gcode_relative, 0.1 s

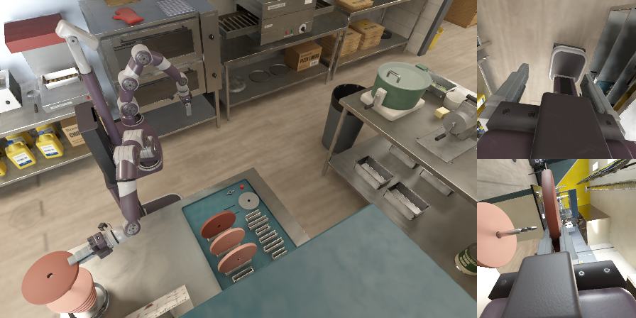R -312 -664 394, -98 -20 -2, -2 2 100, 16. L 396 186 229, 0 0 -100, 0 -100 0, 94. Base. Camera 35 -1292 1398, 30 60 -75, 89 -45 0

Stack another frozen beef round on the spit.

T1 G91 G1 X-2.9 Y1.1 Z-11.6 A0.0 B0.0 C0.0 S0.0
